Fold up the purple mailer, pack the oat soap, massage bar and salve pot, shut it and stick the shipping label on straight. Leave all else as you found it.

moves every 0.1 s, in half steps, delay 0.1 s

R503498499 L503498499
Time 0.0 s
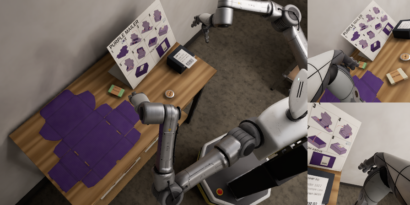C565 R570775479500600500456500590103t509490633i525612635m507613635r489613631e666739471 L497765364500600500544500410104t509510633i525388635m507387635r489387631e522775279

R503494499 L503494499
R504486499e496490499 L504486499e500488500
R504476499e498478499 L504474499e500476500
R504464499e496468499 L504464499e500464500
R503454497e494462498 L503454497e499458502
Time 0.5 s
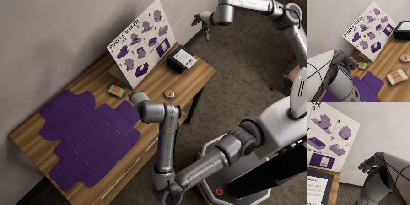C565 R570770479500600500456500590103t509490633i525612635m507613635r489613631e667735471 L497760364500600500544500410104t509510633i525388635m507387635r489387631e522770279

R503444499e495454496 L503446497e499452504
R503450499e495456496 L503450499e499454502
R504458499e496462499 L504456499e499458502
R503458499e496462499 L504458499e499458502
R503456499e496460499 L503456499e499456502
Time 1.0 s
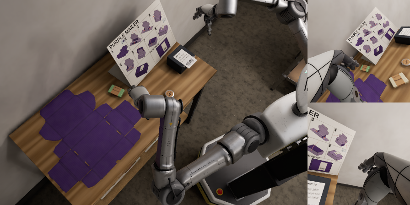C565 R570759479500600500456500590103t509490633i525612635m507613635r489613631e666725471 L497749364500600500544500410104t509510633i525388635m507387635r489387631e522760280

R503458499e496462499 L503458499e500458500
R504458499e496462499 L504456499e500458500
R504460499e496462499 L504458499e500460500
R504460499e496464501 L503460499e500460500
R503456499e494460498 L503456499e500458500
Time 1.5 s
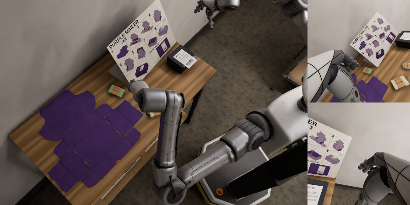C565 R570748479500600500456500590103t509490633i525612635m507613635r489613631e666714471 L497738364500600500544500410104t509510633i525388635m507387635r489387631e522749280

R503456499e494460498 L504456499e500458500
R503456497e496460499 L504456499e499456502
R505456497e496460499 L503454499e499456502
R504458499e496462499 L503456499e500458500
R504460499e496464499 L505460497e500462500
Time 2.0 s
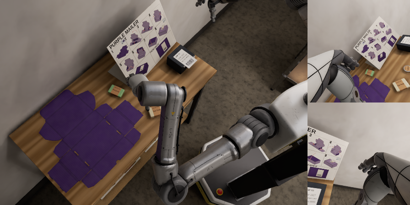C565 R570737479500600500456500590103t509490633i525612635m507613635r489613631e666703471 L496727364500600500544500410104t509510633i525388635m507387635r489387631e522738280

R503460499e494464498 L504462499e500462500
R503460499e494464498 L504462499e500462500
R503466499e496466501 L503466499e501464498
R504476499e497474503 L503474497e501472496
Le501486498
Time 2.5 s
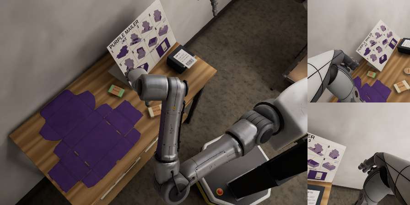C565 R570727479500600500456500590103t509490633i525612635m507613635r489613631e666693471 L496718364500600500544500410104t509510633i525388635m507387635r489387631e522728279

Re496498499 L504496499e500494500
hold
R503496499
hold
hold
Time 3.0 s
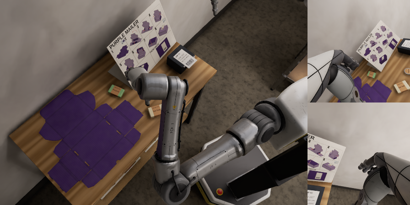C565 R570727480500600500456500590103t509490633i525612635m507613635r489613631e667691471 L496717364500600500544500410104t509510633i525388635m507387635r489387631e522727279

R503498497499500502500
R499502491496500505500
R491508482490498511500
R482512473483498520500e504518508
R477514463475498525500e507520511
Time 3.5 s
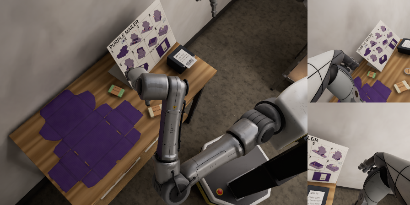C565 R567728477494600495455502589103t509490633i525612635m507613635r489613631e667693472 L497717364500600500544500410104t509510633i525388635m507387635r489387631e522727279

R472514451466498531500e510528514
R468512439458498537500e515536518
R467504428448500542500e516544520
R470490420437504544500e522550522
R475474418425508547500e524558523
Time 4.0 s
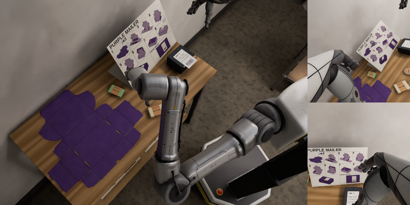C565 R557730460465585460451520585103t509490633i525612635m506613635r489613631e671700476 L497717364500600500544500410104t509510633i525388635m507387635r489387631e522727279

R481456420414512549500e528566524
R490436429404514548500e535566522
R503418446394518546500e535574520
R516404472382520543500e540582520
R528394503370520541500e545582517
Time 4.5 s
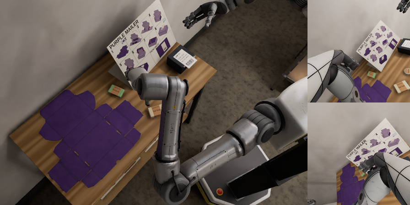C565 R552712440434510425445561557103t509490633i525612635m506613635r489613631e679715482 L497717364500600500544500410104t509510633i525388635m507387635r489387631e522727279

R540400532361520536500e547582512
R547418556351518528500
R549438574341514522500
R553474594335510518500
R555512612334510516500
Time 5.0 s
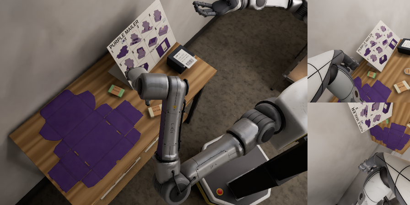C565 R562687456434426492430565471103t509490633i525612635m506613635r489613631e691733485 L497717364500600500544500410104t509510633i525388635m507387635r489387631e522727279

R557552618334510516500e528596486
R560592615334514516500e529594482
R562626603339518513500e530586481
R565652581348522512500e531582477
R568668555357528511500e531572477
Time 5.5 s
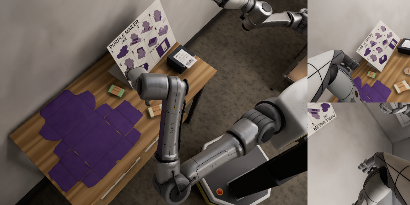C565 R577711489446485583421476444103t509490633i525612635m506613635r489613631e701755482 L497717364500600500544500410104t509510633i525388635m507387635r489387631e522727279

R573676527367534508500e530566474
R577674503376538505500e530558474
R582666483388542500500e529552476
R583652467400544496500e527544477
R582636456412542491500e523540476
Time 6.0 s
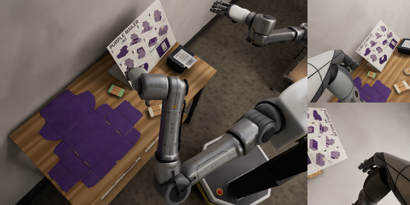C565 R600764490472579555419450531103t509490633i525612635m506613635r489613631e712775474 L497717364500600500544500410104t509510633i525388635m507387635r489387631e522727279

R581616449426540488500e520534477
R579600447437538485500e517528480
R572582448450536485500e514524484
R564564454459530484500e511520485
R554548459469524485500e506514487
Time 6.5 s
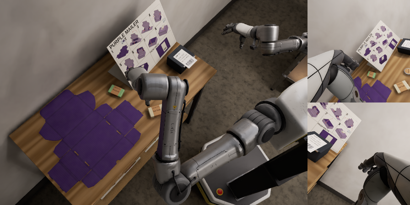C565 R618789477491598515432483571103t509490633i525612635m506613635r489613631e718782469 L497717364500600500544500410104t509510633i525388635m507387635r489387631e522727279

R542534468477518488500e505510491
R531524477484514490500e501508496
R517512487491508495500
hold
hold
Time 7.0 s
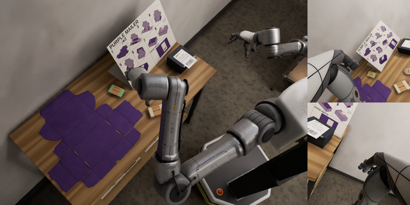C565 R626796470499600500441499581103t509490633i525612635m506613635r489613631e720785466 L497717364500600500544500410104t509510633i525388635m507387635r489387631e522727279

hold
hold
R504498499
R507498498
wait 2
R503498499
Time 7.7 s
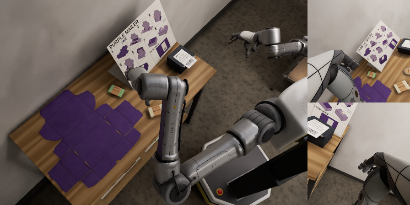C565 R627796470500600500441500581103t509490633i525612635m506613635r489613631e720785466 L497717364500600500544500410104t509510633i525388635m507387635r489387631e522727279

L503498499
L501500498
L498506499503500499500
L495512503506500496500e494524506
L491518508508502494500e492538512
L489526513509502492500e490544516
L488534517510504491500e492546516
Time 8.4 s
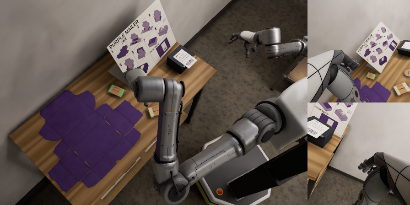C565 R627796470500600500441500581103t509490633i525612635m506613635r489613631e720785466 L495720365503600504544502410104t509510633i525388635m507387635r489387631e521731280

L489538526512506489500e489556526
L490544537515508488500e485562539
L493548551515510486500e483572549
L500548568515512486500e483572562
L507550585515516486500e483574576
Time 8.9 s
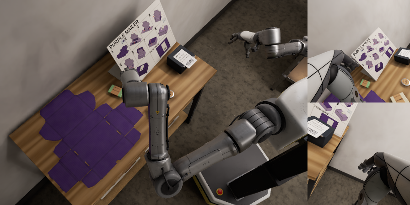C565 R627796470500600500441500581103t509490633i525612635m506613635r489613631e720785466 L492731374515598514538507408104t509510633i525388635m507387635r489387631e518747288

L519546601515520486500e482570591
L534540619515524488500e481564606
L548530634516526491500e485558619
L564526648515532492500e489550632
L585530662512538496500e495536640
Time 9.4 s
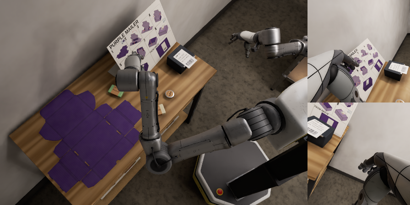C565 R627796470500600500441500581103t509490633i525612635m506613635r489613631e720785466 L500744407531592522518516403104t509510633i525388635m507387635r489387631e513766321

L599550664507544504500e505530637
L606572654502546511500e513528623
L612586637501546515500e518522609
L617588622502546518500e521514600
L620584608502546520500e523508594
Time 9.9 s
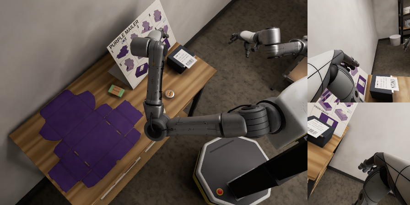C565 R627796470500600500441500581103t509490633i525612635m506613635r489613631e720785466 L523759445533594510480518404104t509510633i525388635m507387635r489387631e514770348

L620578595502544520500e526504591
L618572582504542520500e526500585
L612568567504540520500e527496577
L603562552504536520500e526494568
L590554541504532518500e526494560
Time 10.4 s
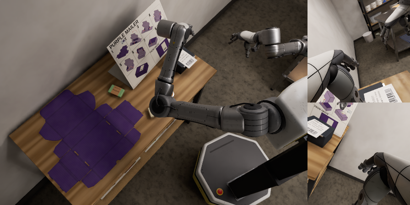C565 R627796470500600500441500581103t509490633i525612635m506613635r489613631e720785466 L553780469517598500441510420104t509510633i525388635m507387635r489387631e521770372

L576546530505530516500e523494550
L563538521504524514500e520492541
L547530516504518512500e516494533
L533522509503514509500e513496523
L522512503503510505500e509498516
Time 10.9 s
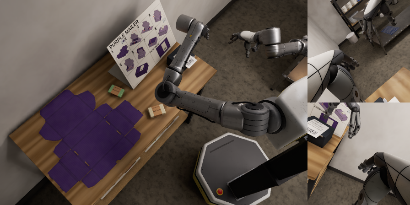C565 R627796470500600500441500581103t509490633i525612635m506613635r489613631e720785466 L572793478501600499421501439104t509510633i525388635m507387635r489387631e527767385

L511504499
hold
hold
hold
hold
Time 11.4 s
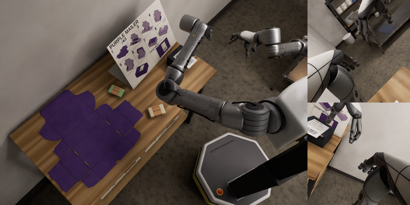C565 R627796470500600500441500581103t509490633i525612635m506613635r489613631e720785466 L574794478500600500419500441104t509510633i525388635m507387635r489387631e527767386

hold
L501496496
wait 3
R501498498 B500502501
L501498498 B499508503
B498515505
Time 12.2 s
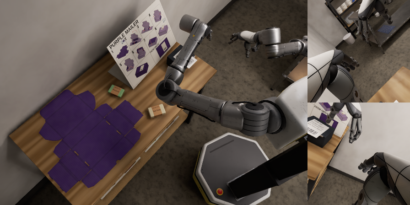C565 R627796470499600500441500581103t509490633i525612635m506613635r489613631e718785465 L574794478500600500419500441104t509510633i525388635m507387635r489387631e526767384

R496498494501500498500 L496498494500500500500 B497523508
B497530511
B496537513
B495543515
B494549517
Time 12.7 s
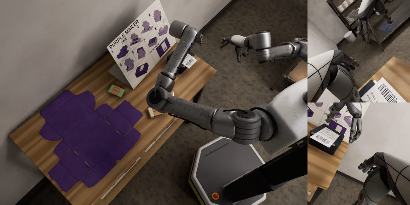C565 R609796460500600500438500578103t509490633i525612635m506613635r489613631e699785458 L556794466500600500422500438104t509510633i525388635m507387635r489387631e510767369

B493554520
B492558521
B491563523
B491566524
B491569525
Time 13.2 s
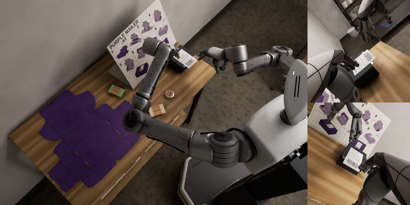C565 R575796438500600500432500573103t509490633i525612635m506613635r489613631e663785442 L521794439500600500427500432104t509510633i525388635m507387635r489387631e482767338

B491571526
B491573526
B491573526
B490572526
B490571526
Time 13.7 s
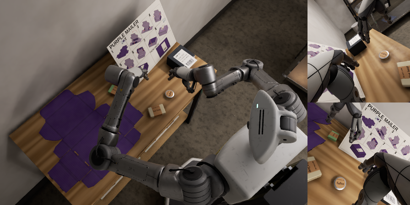C565 R534796406500600500425500567103t509490633i525612635m506613635r489613631e622785420 L481794403500600500433500425104t509510633i525388635m507387635r489387631e451767298

B491570525
B491567524
B492563523
B492559521
B493555520
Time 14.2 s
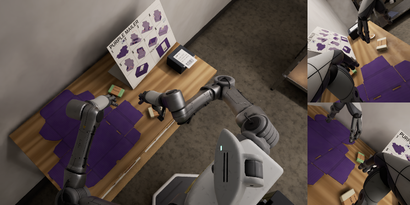C565 R502796376500600500420500560103t509490633i525612635m506613635r489613631e592785400 L449794369500600500440500420104t509510633i525388635m507387635r489387631e431767267

B494550518
B495544516
B495538513
B496531511
R506498502 B497524509
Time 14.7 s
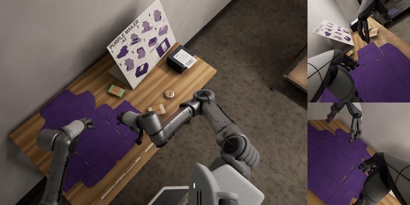C565 R479796352500600500416500555103t509490633i525612635m506613635r489613631e568785381 L427794341500600500445500416104t509510633i525388635m507387635r489387631e415767238

B498516506
B499509503
hold
hold
hold
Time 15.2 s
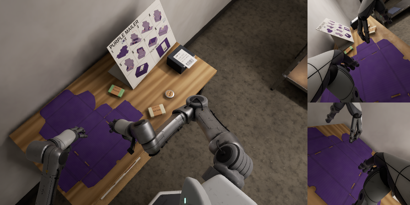C565 R473796344500600500415500553103t509490633i525612635m506613635r489613631e561785375 L421794332500600500447500415104t509510633i525388635m507387635r489387631e411767229

hold
hold
hold
Re496524480
Re489552456
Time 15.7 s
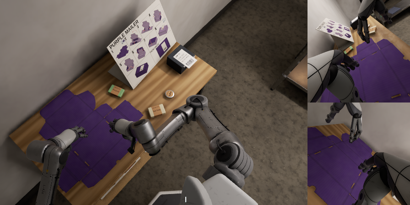C565 R473796344500600500415500553103t509490633i525612635m506613635r489613631e561785375 L421794332500600500447500415104t509510633i525388635m507387635r489387631e411767229

Re486562442
Re484558442
Re488536460
hold
hold
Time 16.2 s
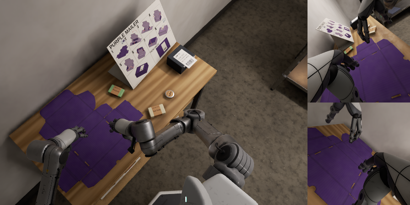C565 R473796344500600500415500553103t509490633i525612635m506613635r489613631e558798362 L421794332500600500447500415104t509510633i525388635m507387635r489387631e411767229

hold
hold
Li499500500m500505500r500501500
Li496500500m499530495r499519501
Li493500500m499557473r499551488
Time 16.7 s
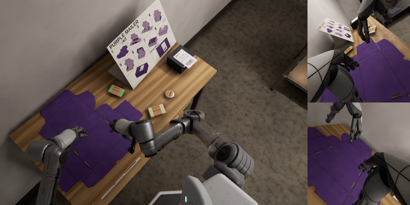C565 R473796344500600500415500553103t509490633i525612635m506613635r489613631e558798362 L421794332500600500447500415104t509510633i524388635m506390635r489388631e411767229

Li493500500m500557454r500567456
Lm501534452r501549446
Lm500511471r502520457
Lm501502489
Lm500500497r501501493
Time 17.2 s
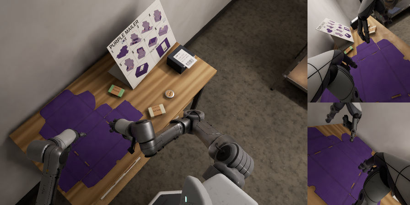C565 R473796344500600500415500553103t509490633i525612635m506613635r489613631e558798362 L421794332500600500447500415074t509510633i517388634m506453583r489458578e411767229

Lr500499495
Lm500500499
Ri498500500m499486500r500495501
Ri495500500m498458489r499471498
Ri493500500m499440463r499437474
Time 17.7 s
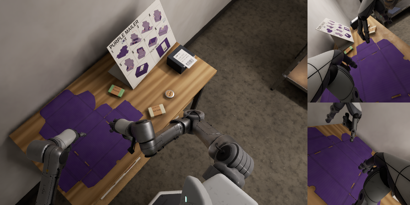C565 R473796344500600500415500553102t509490633i524612635m506605635r489610632e558798362 L421794332500600500447500415073t509510633i517388634m506453581r489457572e411767229

Ri494500499m501451448r501437447
Rm502476457r504464447
Rm501494479r503490468
Rm501499494
Rr500500494
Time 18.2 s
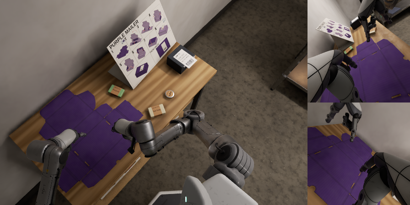C565 R473796344500600500415500553071t509490633i517608636m507547581r489543576e558798362 L421794332500600500447500415073t509510633i517388634m506453581r489457572e411767229

Rm500500499
hold
hold
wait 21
R486514466507506511500t500504501i499501500 L511536518500504500500t500496500i499507501
R468530432516512520500t501507501i499498500 L519574538500508500500t501493501i499510502
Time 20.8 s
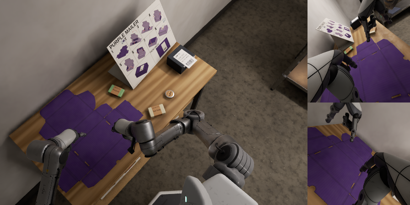C565 R473796344499600501416499554071t509490633i517608636m507547580r489544571e557799361 L421794333500600500446500416073t509510633i517388634m506453581r489457572e412768230

R460538417519514525500t502510501i500494500 L521592543500510500500t502490501i500512501
R460540417519514525500t502510500i500491500 L518590540502510501500t501490500i500506500
R466542419519514525500t502509500i500490500 L517582531501508503500t501494500i500503500
R470542427517512525500t502509497i500490496e481526449 L514570522i500503500
R478544446511508516500t502510494i500490493e493518466 L509554511502502501500t500499500i500502500
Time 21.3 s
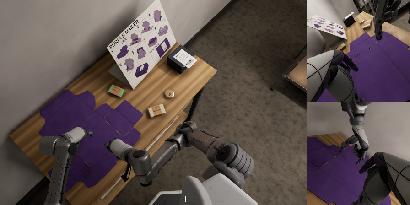C565 R462806326481597517425474561053t511503634i516599636m507547580r489544571e551807348 L425816342500600500440500420055t511497634i516400635m506453581r489457572e418775238

R486548466506504508500t503510491i500490491e505514479 L505544504t500492500i500508500m500500498r500500499
R494546485503502505500i500496495e514510490 L502532501t500499500i500500499m500500499r500500499
R499536496t501504495i500496495 L503524499t500497500i500503500
R501520503t501503499i500499500 L503526499t500498500i500499500m500500501r500500501
Rt500505501i501493499m500500499r500500499 Lr500500501
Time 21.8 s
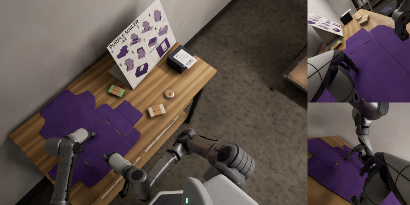C565 R459817317473593525431463563034t514516625i516586627m507547580r489544571e552811342 L426824344500600501439501421052t511497634i516404635m506453579r489457571e421779240

Rt500499501i500499499m500500501r500499500 Lt500496501
Rt500501498i500500499m500500501 Lt501495501i500498501
Rt500505499i500496499m500500499r500500499
Rt500500499i500501499m500500499r500501500 Li500498501
R497500501t500501500i500498499 Lt501494500
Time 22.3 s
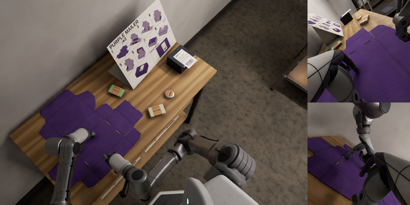C565 R459818318473593525431464563029t514519624i517582625m507547580r489543571e553811342 L426824344500600501439501421052t511497634i516405636m506453580r489457572e421779240

Rt500506497i500494497m500500498r500500498 Lt500496500i500499500
Rt500499498i500502499m500500501r500500501 Lt500493500i500504500m500500499r500500499
Rt500498499 Lt500489501i500510500m500500496r500500497
Ri499506501 Lt500489501i500509500
R499500502 Lt500491500i500506500m500500497r500500497
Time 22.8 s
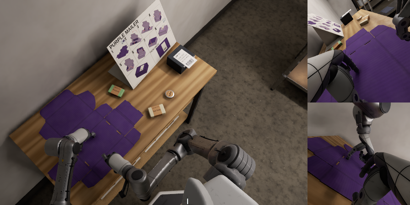C565 R458818318473593525431464563028t515520622i517582623m507547580r489544571e553811342 L426824344500600502439501421052t511497633i516405635m506453578r489457570e421779240

R499508502 Lt500493500i500503500m500500497r500500497
R497526503499500497500 Lt500494500i500502500m500500497r500500497
R497536503 Li500501501m500500498r500499498
R497532503 Lm500500501r500499500
R496520505 Lt500495501i500500501m500500502r500500502
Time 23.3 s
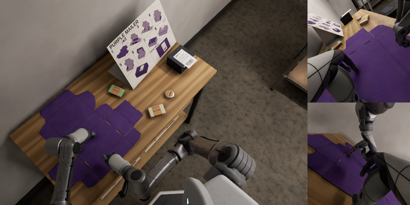C565 R458823318474594524431465563030t514519622i516583624m507547580r489544572e554812342 L426824344500600501439501421052t511497633i516405635m507453574r489456566e421779240

R490510509 Lm500500503
R487502514e494492511 Lt500496501r500500502
R483502518e491490514 Li500501500m500500502
R484502516 Lt500492500i500504500m501500500
Lt500490500i500505500m500500498r500500498
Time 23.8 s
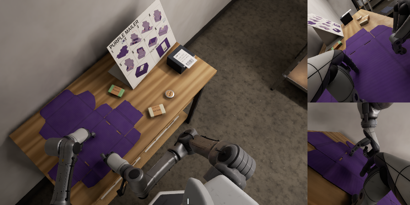C565 R455825320474594524431465563032t514516622i516583624m507547580r489544572e554811343 L426824344500600501439501421052t511497634i516405636m506453577r489456568e421779240

R496502507t501505501 Lt501491500m500500497r500500497
R497496508t501507501 Lt500492501i500504501m500500497
R496490507t501508501 Lt500494501i500502501
R495486509t501509500
R495480509t502511499 Lt500495500i500501500m500500501r500500501
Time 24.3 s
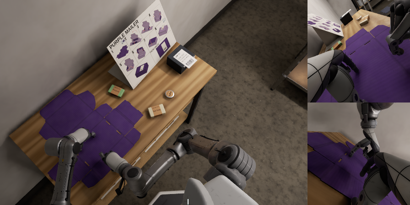C565 R454824320475594524430465563036t513512624i516583624m507547580r489544572e553811343 L426824344500600501439501421052t511497634i516405636m507453574r489456566e421779240

R494478511t502513498 Lt501492500i501504500
R492474512t502515498 Lt501489500i501508500m500500499r500499499
R487472513t503516497 Lt501490501i501506501m500500497r500499497
R485472514t503518497 Lt501492501i501505501
R484474516t503519496e483486513 Lt501494501i501503501m500500499r500500499
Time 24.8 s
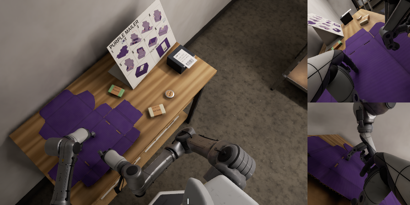C565 R453818322475594524431465563038t513510624i516583624m507547580r489544572e550809344 L426824344500600502439501421052t511497633i516405635m507453573r489455565e421779240

R483478518t504521496e484486516 Li501502500m500500502r500501502
R481482519t504522496e485488512
R489484513t504522497e494492506 Li501503500m500500502
R504486501t503520498e499498502 Lr500500501
R524494498t502510499e516506503 Lt501495500i501502500m500500501r500500501
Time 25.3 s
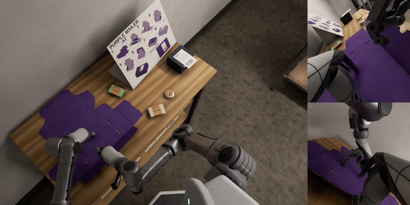C565 R451812324475594523430466563021t516528620i516583624m507547580r489544572e546807346 L426824345500600501439501421052t511497634i515405635m507453574r489456566e421779240

R544502500t498491502e535510508 Li501501500m500500502
R557518513t497487503e558510515 Lt500496500r500500502
R561538527t498488503e577510522 Li500501501m500500502
R557544532t499494501e581506523 Lm500500502r500500502
R551540530e573502521
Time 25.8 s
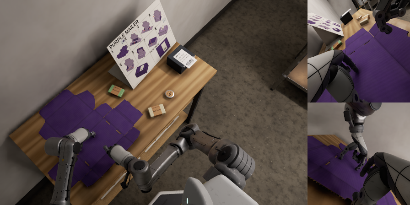C565 R464816327474593524431464563029t515520622i516583624m507547580r489544572e562809350 L426824344500600501439501420052t511497633i516404635m507453576r489456568e421779240

R542532525e562498517 Lr500500501
R533528520 Lm500500501
R521520513 Lr500501501
hold
R502502501
